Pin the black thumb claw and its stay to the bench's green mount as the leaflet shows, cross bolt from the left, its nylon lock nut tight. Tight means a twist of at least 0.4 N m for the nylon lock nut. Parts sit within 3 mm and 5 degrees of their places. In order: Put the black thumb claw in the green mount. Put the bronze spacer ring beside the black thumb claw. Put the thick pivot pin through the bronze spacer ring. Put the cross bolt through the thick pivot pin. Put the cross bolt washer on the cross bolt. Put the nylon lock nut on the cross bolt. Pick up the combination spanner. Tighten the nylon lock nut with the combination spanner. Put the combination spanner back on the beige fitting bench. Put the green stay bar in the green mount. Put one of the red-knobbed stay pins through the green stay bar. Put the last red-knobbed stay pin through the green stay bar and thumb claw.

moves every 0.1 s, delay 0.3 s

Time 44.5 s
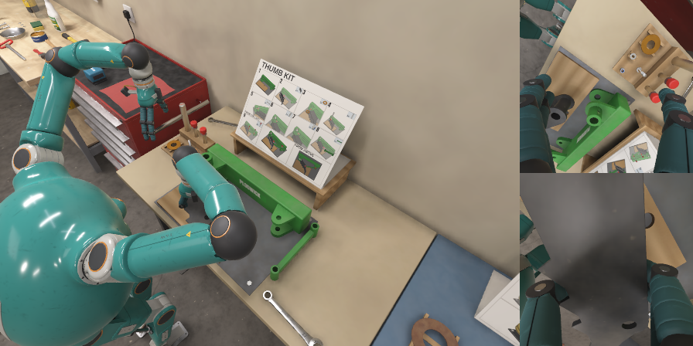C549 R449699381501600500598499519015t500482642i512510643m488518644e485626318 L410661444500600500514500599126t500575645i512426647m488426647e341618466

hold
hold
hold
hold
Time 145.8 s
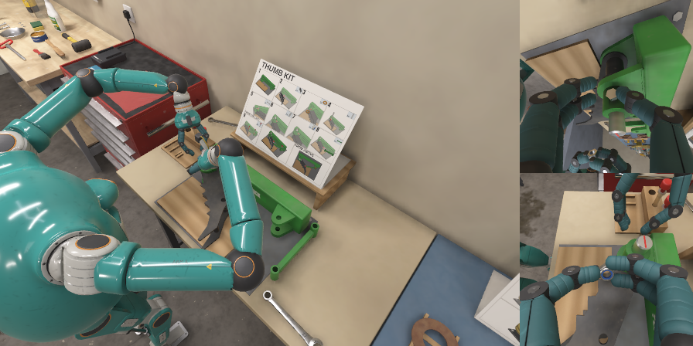C549 R450679414443562554563490577008t500485629i512507630m488512630e489664310 L440692441520589459590500544023t500520646i512480646m488480647e354639468

R517523508529498516500i500496498m500494496
R512520508523499512500
R507517509517500509500
R501513511510500505500t500504498i500497498m500494497
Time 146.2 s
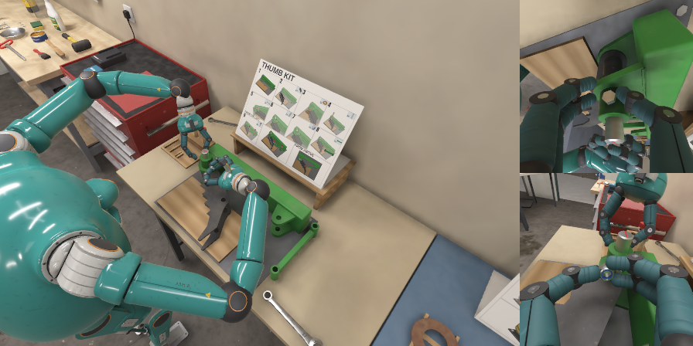C549 R458687417430517569564474572008t500485629i512507630m488512630e479692306 L442694439520589460590500544023t500520646i512480646m488480647e356640467

R497510511504500502500t500503499i500498499m500495497
R496506509501500500500
R497505506
R498502503
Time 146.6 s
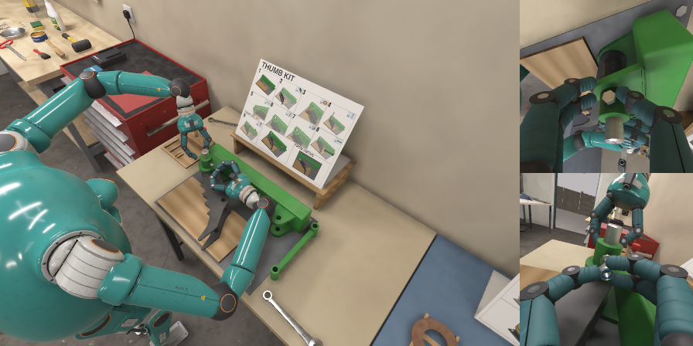C549 R460693421429499570567468567008t500485629i512507630m488512630e472703312 L442694440520589460590500544023t500520646i512480646m488480647e355640467

hold
hold
hold
L502501499
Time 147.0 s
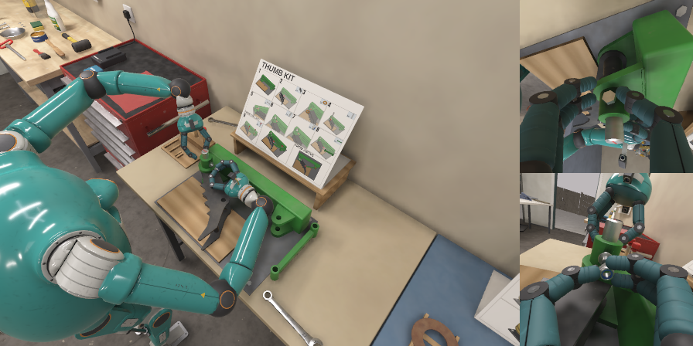C549 R459694423429499570567468567008t500485629i512508630m488512630e472703313 L442694440520589460590500544023t500520646i512480646m488480647e355640467

L504502497
L505503497500499499500
L505503497
hold
hold
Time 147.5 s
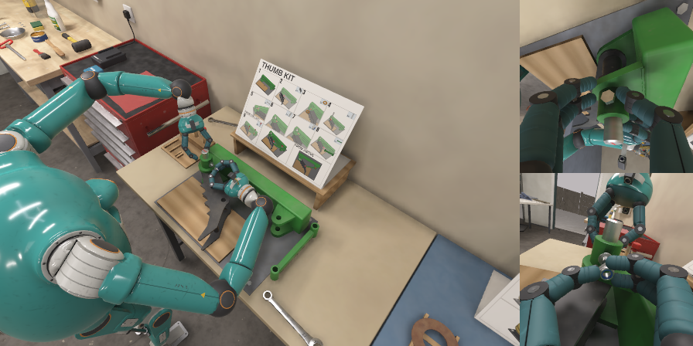C549 R459694423429499570567468567008t500485629i512508630m488512630e472703313 L443694439520589460589500545023t500520646i512480646m488480647e357640467

hold
Lt500494500i500504500m500505500
hold
Lt500494500i500505500m500505500
Lt500494500i500505500m500506500
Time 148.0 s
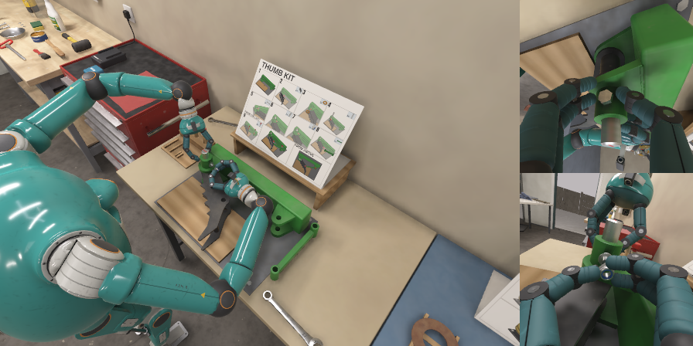C549 R459694423429499570567468567008t500485629i512508630m488512630e472703313 L444695438521589460589499545021t500519646i512481646m488481647e357640467

Lt500500499i500505500m500501499
Li500505500m500500499
Li500505500
Li500505500
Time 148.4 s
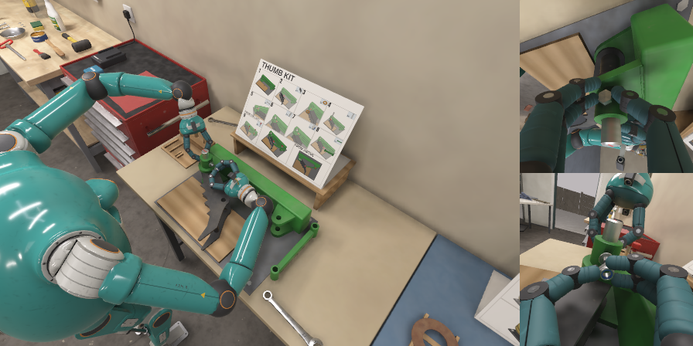C549 R459694423429499570567468567008t500485629i512508630m488512630e472703313 L444695438521589460589499545012t500515646i512487646m488484647e357640467

Li500505500
Li500501500
Lt500490496i500506496m500508497
Lt500481491i500513493m500516494
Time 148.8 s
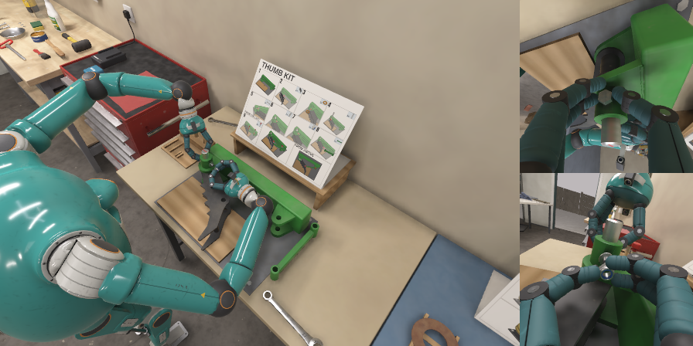C549 R459694423429499570567468567008t500485629i512508630m488512630e472703313 L444695438521589460589499545010t500516645i512493647m488484647e357640467

Lt500476487i500517490m500521491
Lt500479489i500512494
Lm500523490
Li500508496
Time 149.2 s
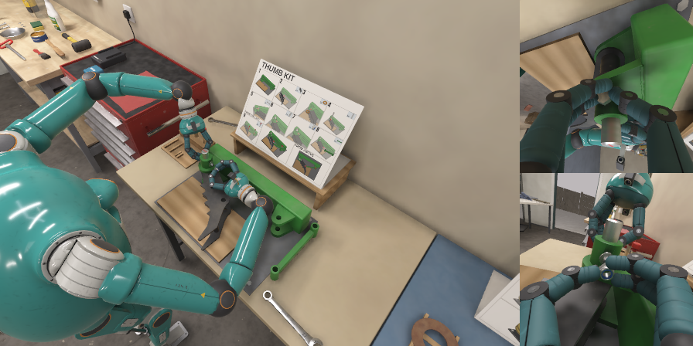C549 R459694423429499570567468567008t500485629i512508630m488512630e472703313 L444695438521589460589499545000t500510643i512503641m488484646e357640467

hold
hold
R499500501501501500500
R498500503501501501500
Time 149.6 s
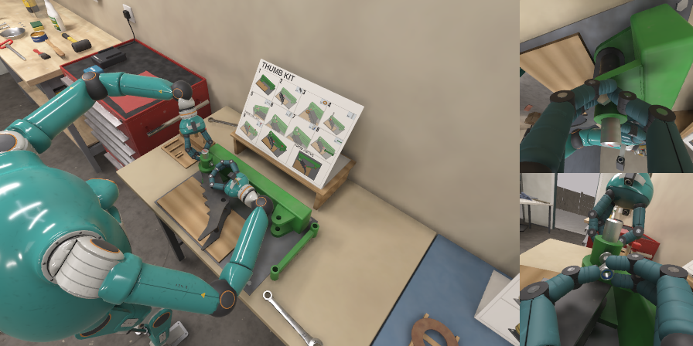C549 R459694423429499570567468567008t500485629i512508630m488512630e472703313 L444695438521589460589499545000t500510643i512504641m488484646e357640467

R496500504501502502500
R495499505501503502500
R496500505501503501500
R497500504501502501500
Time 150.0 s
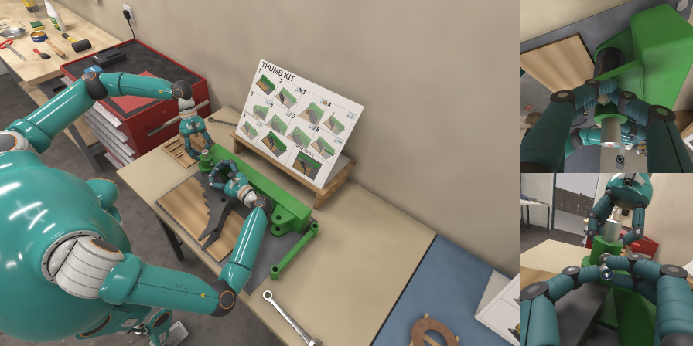C549 R458694424430497571568468566008t500485629i512508630m488512630e471705313 L444695438521589460589499545000t500510643i512504641m488484646e357640467

hold
hold
Lm500524489
hold
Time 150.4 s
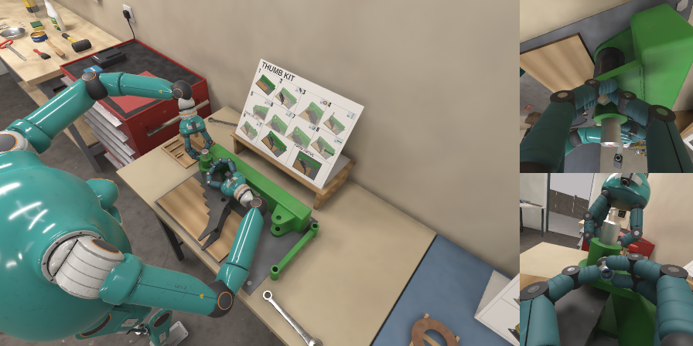C549 R456694426432495573571468563008t500485629i512508630m488512630e469706313 L444695438521589460589499545000t500510643i512504641m488484646e357640467

hold
hold
R499500500
R498500501
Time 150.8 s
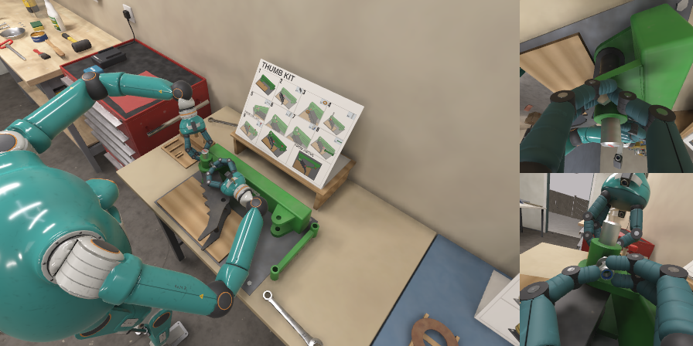C549 R456694425432495573571468563008t500485629i512508630m488512630e469706313 L444695438521589460589499545000t500510643i512504641m488484646e357640467

hold
R498499501
R498499502
hold
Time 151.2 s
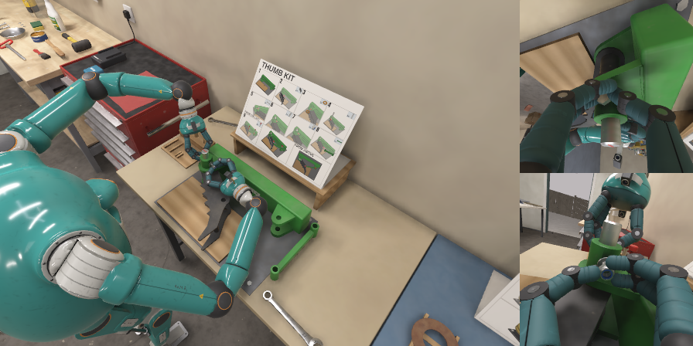C549 R456694426432495573571468563008t500485629i512508630m488512630e469706313 L444695438521589460589499545000t500510643i512504641m488484646e357640467

R499500501
R499500501
R498500501
hold
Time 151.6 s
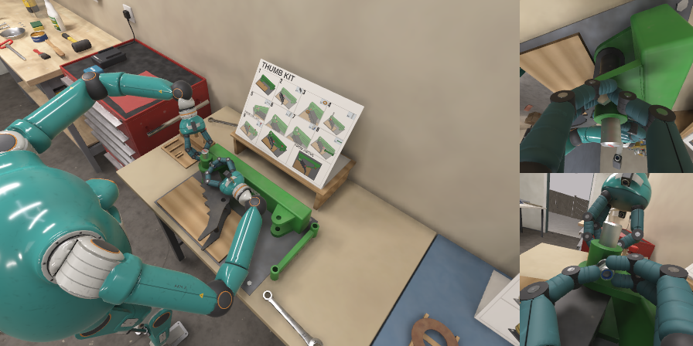C549 R455694426432495573571468563008t500485629i512508630m488512630e469706314 L444695438521589460589499545000t500510643i512504641m488484646e357640467

R499501501
Lt500481491m500525489
hold
hold
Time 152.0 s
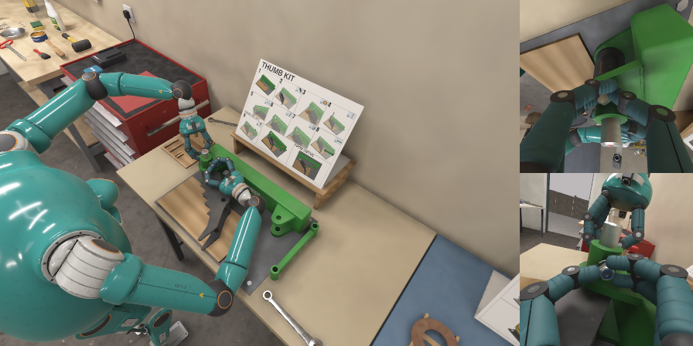C549 R455694427432495573571468563008t500485629i512508630m488512630e469706314 L444695438521589460589499545000t500510643i512504641m488484646e357640467

R499500500
R499500501i500497498m500494496
R498500502e502498501
R497500502e502498501 L500500499501500500500
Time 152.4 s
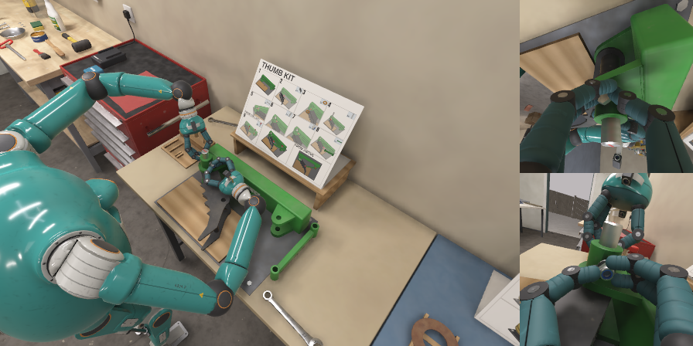C549 R455694427432495573571468563008t500485629i512508631m488512630e469706314 L444695438521589460589499545000t500510644i512504641m488485646e357640467

R497500502499500501500t500504499e501499501 L500500499502500498500
R497500502498500502500i500496498 L500499499504500495500
R497500502496500503500t500505498m500493496 L499499498508500490500
R498500502495500504500 L499499498512500487500
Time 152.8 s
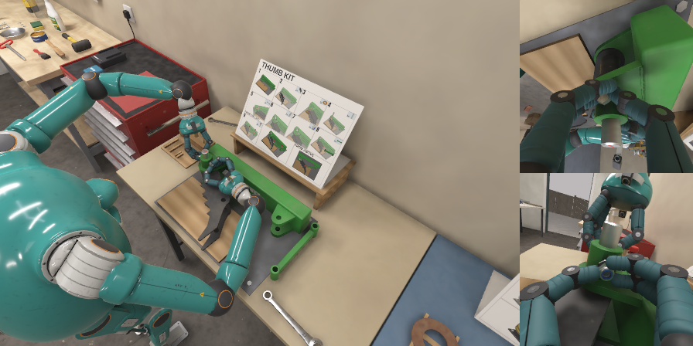C549 R455694427432495573571469563008t500485629i512508630m488512629e470706314 L443695438522589461589498545000t500510644i512504641m488484646e356640467

R498500502495500505500 L500499498513500486500
R498500502495500505500t500505499i500498499 L500500498514500486500t500480489i500509495m500525488
R498500502495500505500 L500500498514500486500
R499500502495500505500 L500499498515500486500
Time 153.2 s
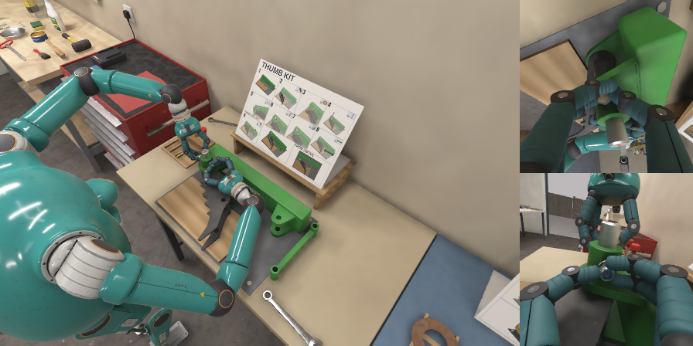C549 R454694427433496574573477565007t500485629i512507629m488512630e470705314 L443695438537590475587476543000t500510644i512504641m488485646e349637470

R499500502495500505500 L500499498515500487500
R500501501495500505500 L500500498514499488500
R500501501495500504500 L501500499511499490500
R500502501497500503500t500506498i500501502m500491496 L501500499508500493500
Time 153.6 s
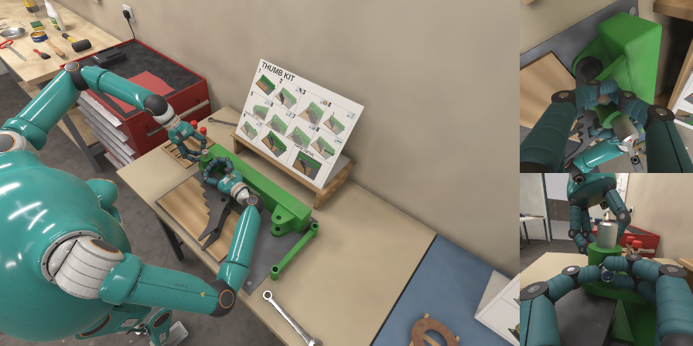C549 R454693428433497574574487566006t500485629i512504628m488513629e471704313 L443694438553584494580452535000t500510644i512505641m488485646e344633471

R500502501 L501500499505500496500
R500502501499500501500
hold
L502500500
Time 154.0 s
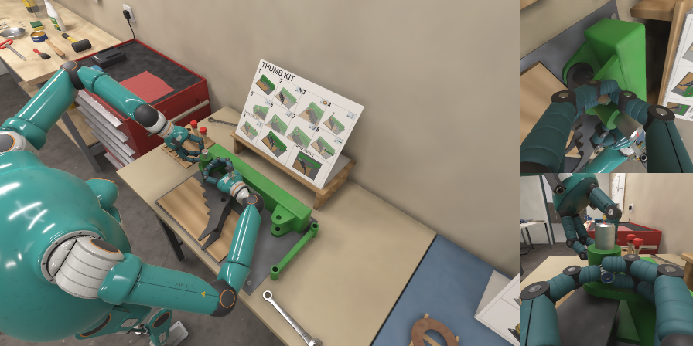C549 R454693428433497574574492567005t500486630i512503628m488513630e472703313 L443694438562578505574440529000t500511644i512505641m488485645e343633471

hold
R500502501t500506496i500503502
R501502500
R502502499
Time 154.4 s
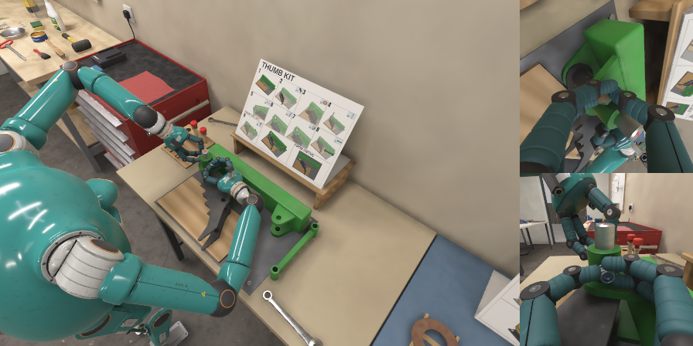C549 R454693427433497574574493567005t500486630i512503628m488513630e472703313 L443694438562578505574440529000t500511644i512505641m488485645e343633471

R503502498
R504502498
R504502498
hold
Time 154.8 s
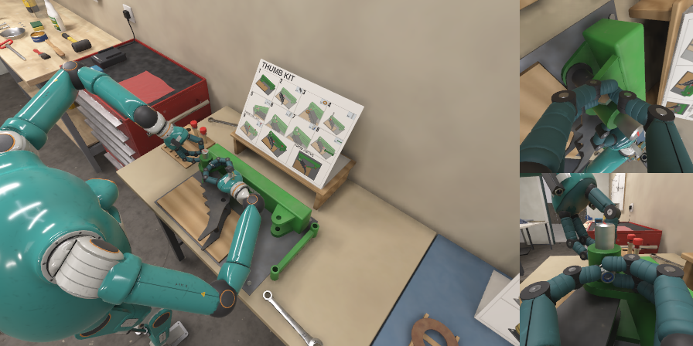C549 R454693427433497574574493567005t500486629i512504629m488513630e472703313 L443694438562578505574439529000t500511644i512505641m488486645e343633471

hold
Rt500503499i500501501m500495498
Rt500500501i500499499m500500501
Rt500498500i500501499m500502500
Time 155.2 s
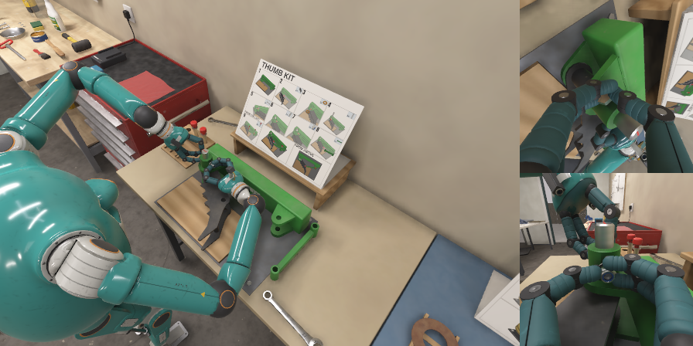C549 R455693427433497574574493567005t500486629i512505629m488513630e472703312 L443694438562578505574439528000t500511644i512505641m488485646e343633471

Rt500497500i500503500m500503500
Rt500496499i500504500m500504499
Rt500492501i500513501m500508500
Rt500492500i500515501m500506500
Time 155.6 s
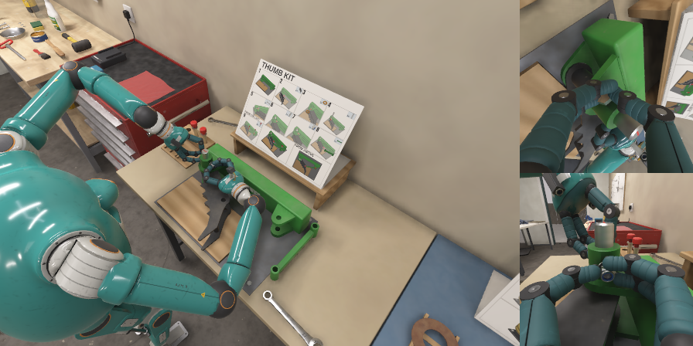C549 R455693427433497574574493567009t500484630i512505629m488515631e472703312 L443694438562578505574439528000t500511644i512505641m488485646e343633471

R500500500t500496499i500514501m500503500
Rt500500499i500506501
hold
hold
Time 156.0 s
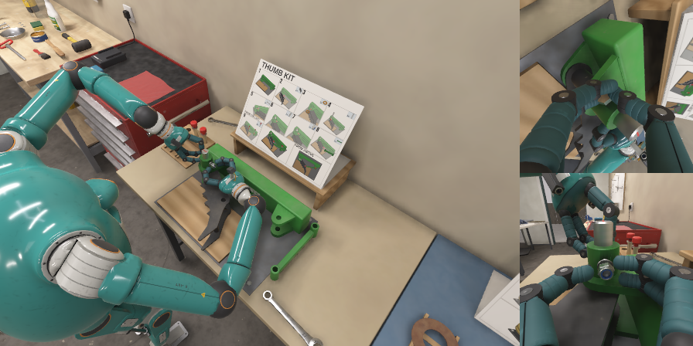C549 R455694427433498574574493567028t500476630i512520630m488522631e472703312 L443694438562578505574439528000t500511644i512505641m488485646e343633471

hold
hold
hold
hold
R499500500
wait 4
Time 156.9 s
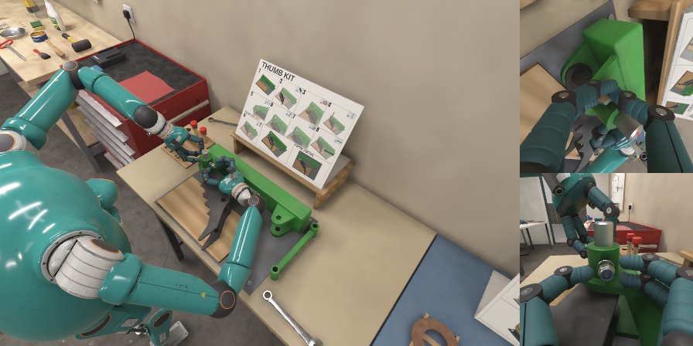C549 R455693427433497574574493567027t500477629i512522631m488522631e472703312 L443694438562578505574439528000t500511644i512505641m488485646e343633471

R504499497t500499500 Lt500489495i500504498m500513495
R507497492 Lt500499500i500501500m500501500
R512493485497500497500 L500500501t500502500i500499500m500499500
R515489478493499494500e517474480 L498499501t500503500i500497500m500498500e498495499
R515483473486498488500 L496496504t500503499i500496499m500497499
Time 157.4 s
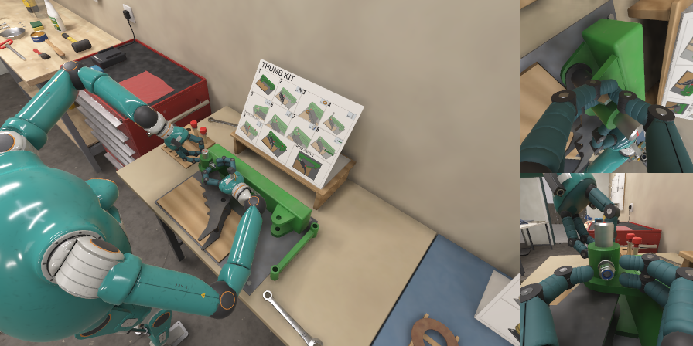C549 R456693425433497574574493567028t500477629i512522631m488522631e472703311 L443694438562578505574439528000t500511645i512504642m488484646e343633471

R513478471480498483500 L493492506499500501500t500506500i500487502m500494500
R512475470476498479500 L491485508495500505500i500483504m500494500
R511475469475497478500 L490478509490500509500t500504501i500484504
R511476471477497479500 L489471508485500514500t500502501i500489503m500501500e493494500
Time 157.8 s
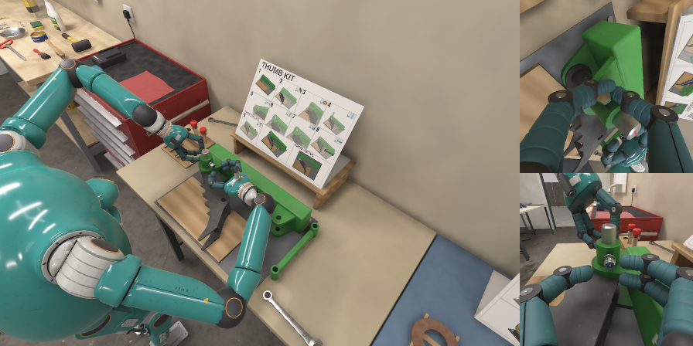C549 R463686414434523571572494569028t500477629i512522631m488522631e482685301 L441692439562578505574440529009t500515644i512499642m488480646e341631471

R510479473479497480500 L489466507481500518500t500502501i500493502m500504500e501500500
R509484473485493479500 L483468510480501518500e500499500
R507489472492486478500 L475471514483501515500
R505495472500480479500 L464481522490500510500
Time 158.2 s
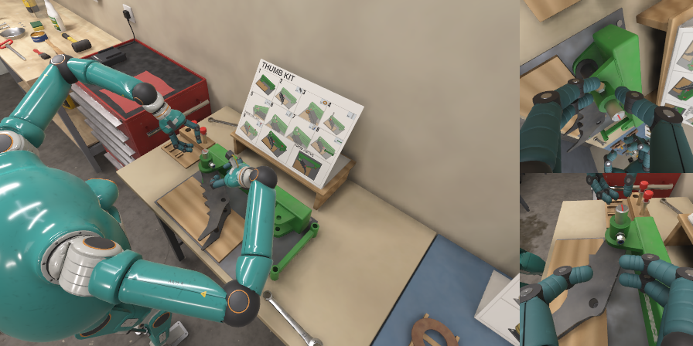C549 R467677401446565553568496574028t500477629i512522631m488522631e488658298 L436680443546588487584462540022t500520645i512483646m488478646e338627471

R504498471505475479500 L453490531496500505500
R503502472507472481500 L448497534
R503502473507471481500 L447498535
R504502472506470482500 L457499529
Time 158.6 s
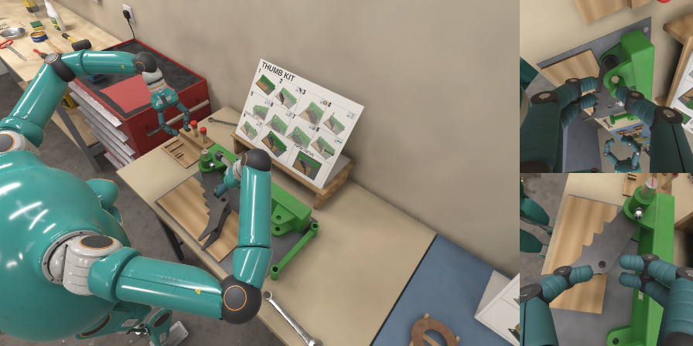C549 R471675388459583539541479589028t500477629i512522631m488522631e487650295 L421672452532591472588482544023t500520646i512481647m488480646e328627472

R504502472505469483500e493489482 L470499520
R504503472505469484500 L484500511499500501500
R503503472504469484500
R503504472503468485500 L500502501
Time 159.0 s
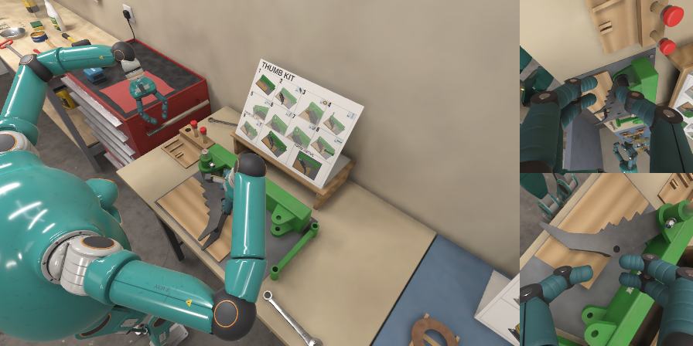C549 R473676375467590530491465593028t500477629i512522631m488522631e485647287 L402671464532591472588482544023t500520646i512481647m488480646e310628472

R504502472502468486500
R504502472501468487500
R503502472501468487500
R503502473500468488500
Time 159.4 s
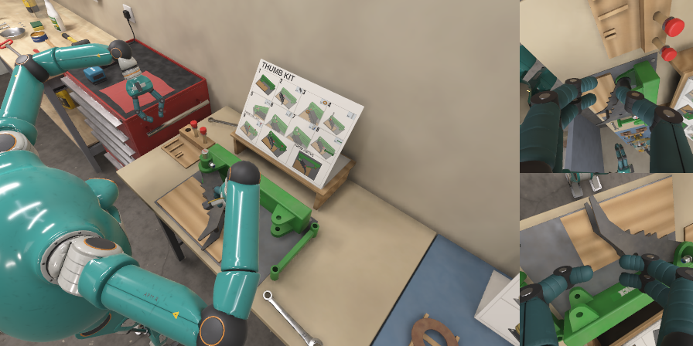C549 R475678363477595522441468575028t500477629i512522631m488522631e480642278 L401671465532590471588483544023t500520646i512481647m488480646e309628472

R503502474499468489500e474454483
R504502473498467489500
R504501472498467490500
R503502472497467491500
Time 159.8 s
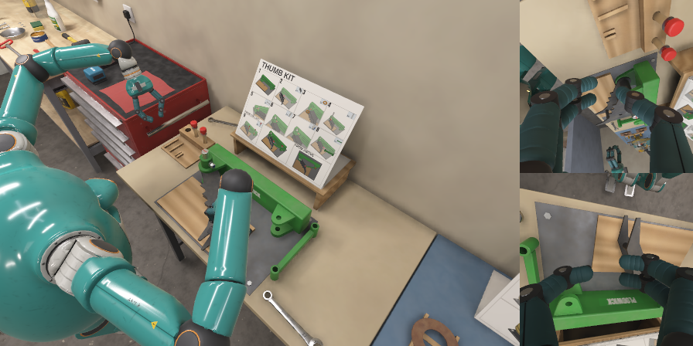C549 R476679351486598512409482537028t500477629i512522631m488522631e472628270 L401671465531590471588483544023t500520646i512481647m488480646e309628472

R504503472496466492500 L500500500
R503502476496471493500
R502501484497480495500
R501501491498488497500
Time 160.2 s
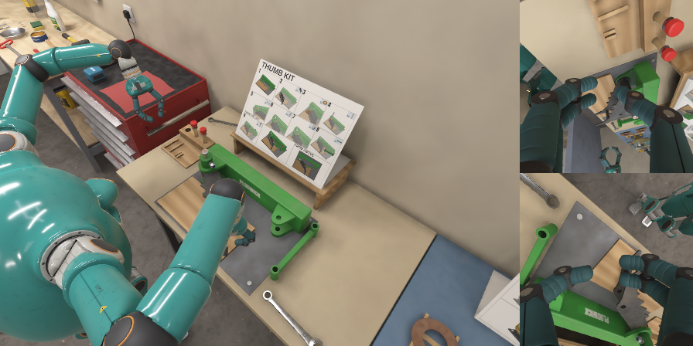C549 R478680338497600503401497488028t500477629i512522631m488522631e457609266 L400671465532590471588483544023t500520646i512481647m488480646e309628472

hold
R501500499
hold
hold
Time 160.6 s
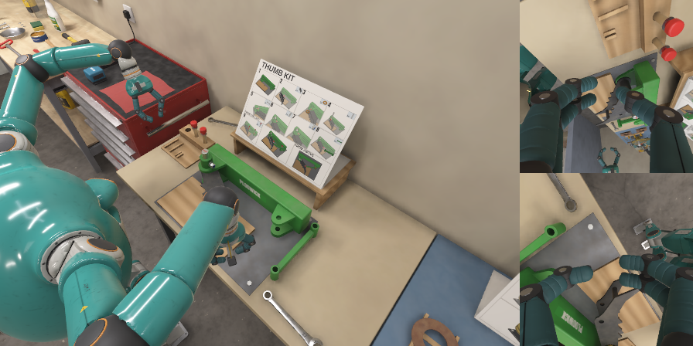C549 R479680333501600500405501468028t500477629i512522631m488522631e453606264 L400671465531590471588483544023t500520646i512481647m488480646e309628472

B500498500
B501494500
B502488500
B503482499
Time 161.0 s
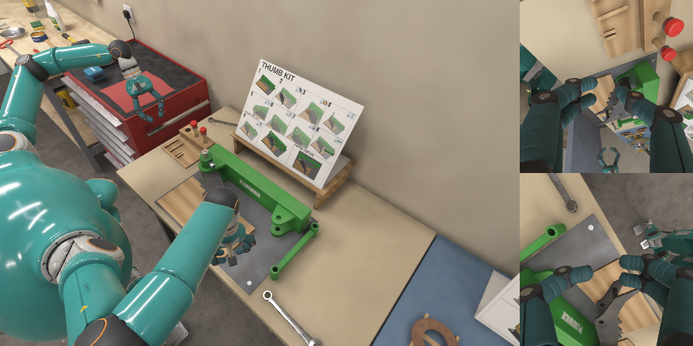C549 R479680333501600500405501468028t500477629i512522631m488522631e454606264 L400671465532590471588483544023t500520646i512481647m488480646e309628471

B503476499
B503472499
B504469499
B505467499
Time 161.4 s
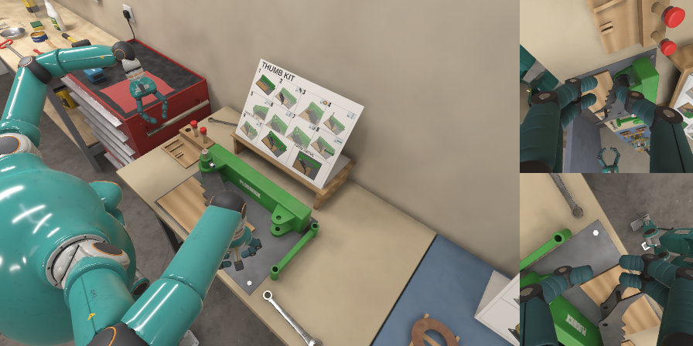C549 R485680329501600500405501469028t500477629i512522631m488522631e460606260 L407671461532590471588483544023t500520646i512481647m488480646e315628467

B505465499
B505465499
B504466499
B504469499
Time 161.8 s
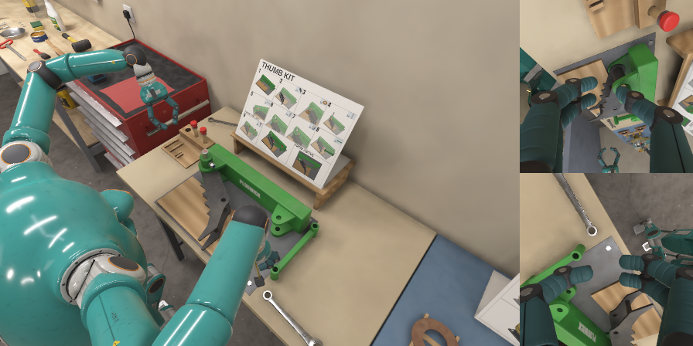C549 R497680320501600500405501469028t500477629i512522631m488522631e471606251 L419671453531590471588483544023t500520646i512481647m488480646e328628459

B504472500
B503476500
R499500501 B503480499
B502485499
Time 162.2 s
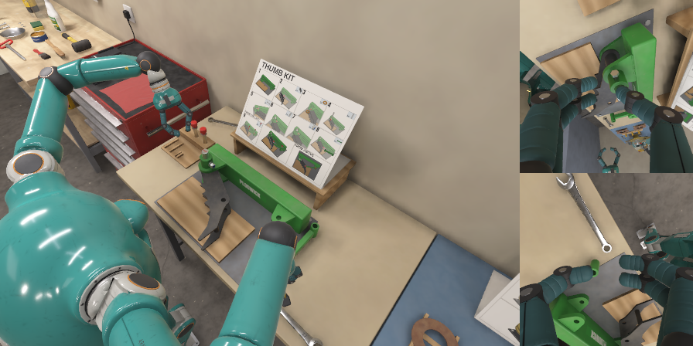C549 R509680311501600500405501469028t500477629i512522631m488522631e483606243 L431671444531591471589483543023t500520646i512481647m488480646e340628451

B501492500
hold
hold
hold
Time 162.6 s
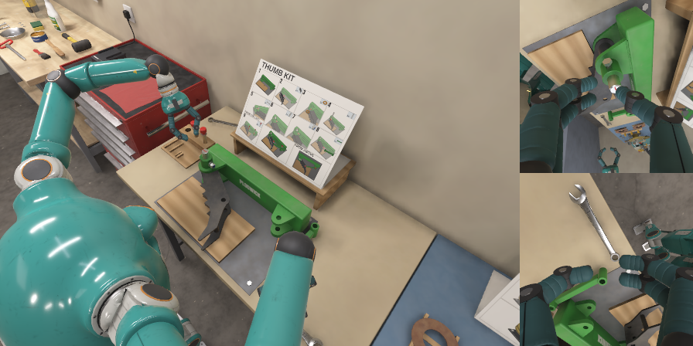C549 R515681307501600500405501469028t500477629i512522631m488522631e488606239 L438671440531591471589483543023t500520646i512481647m488480646e346628447

hold
hold
hold
hold
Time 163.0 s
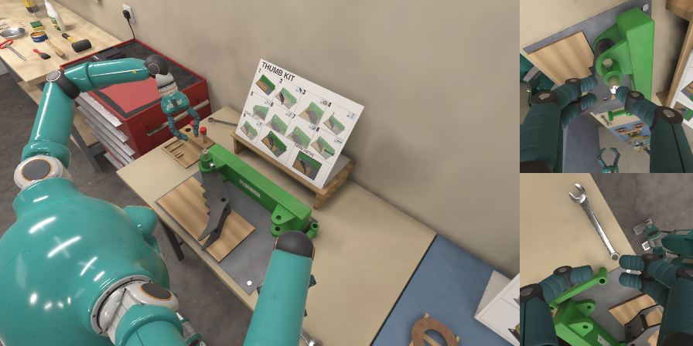C549 R514680308501600500405501469028t500477629i512522631m488522631e488606239 L437671441531590471589483543023t500520646i512481647m488480646e345628448

R503512499500493500500
R508527496500486500500
R513542494500478500500
R516551493500473499500
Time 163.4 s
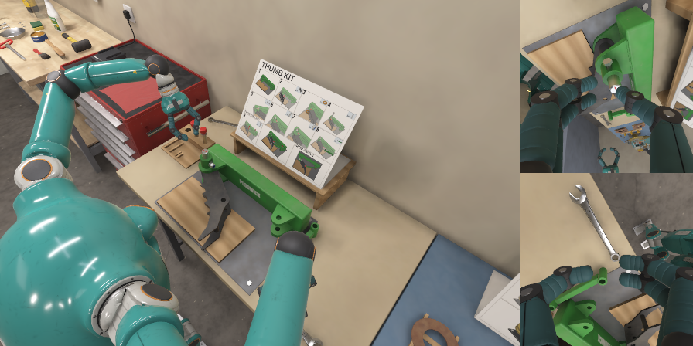C549 R515682307501600500406501465028t500477629i512522631m488522631e489607239 L437671440531590471589483543023t500520646i512481647m488480646e345628447

R514545493500476499500
R509532495500483499500
R504517497500491499500
R501505499
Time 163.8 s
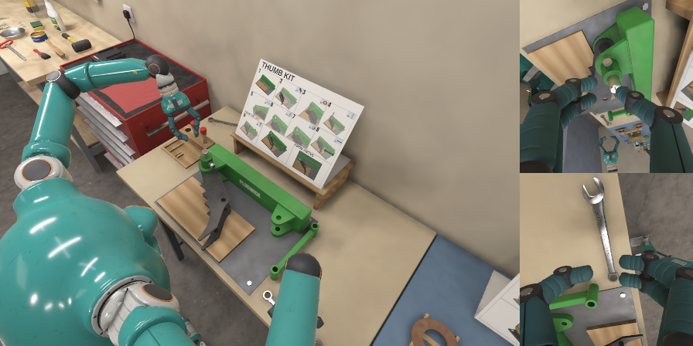C549 R521702305501600500424501435028t500477629i512522631m488522631e496614240 L437671440531590471589483543023t500520646i512481647m488480646e345628447

hold
hold
R500505500
R500511501
R499518501500500501500
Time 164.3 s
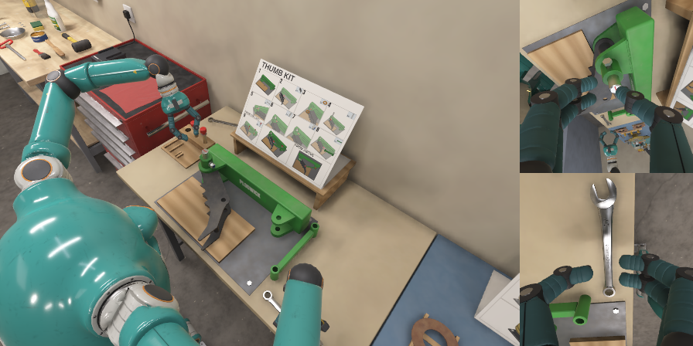C549 R522706304502600500429502429028t500477629i512522631m488522631e497616241 L437671440531590471589483543023t500520646i512481647m488480646e345628447

R499523502
R499526502
R499524501
R499520501
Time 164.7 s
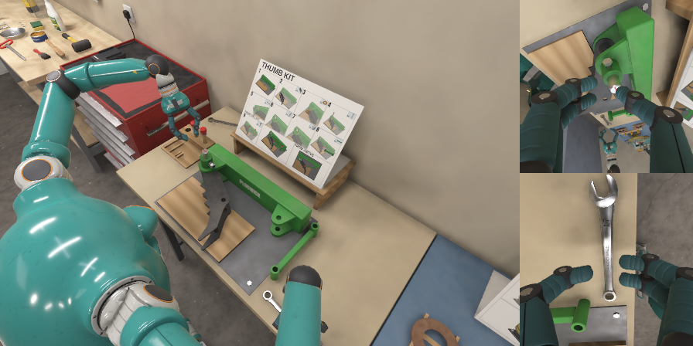C549 R522712305501600500429501429028t500477629i512522631m488522631e501620241 L437671440531590471589483543023t500520646i512481647m488480646e345628447

R499515500
R499511500
R500509500
R500507500
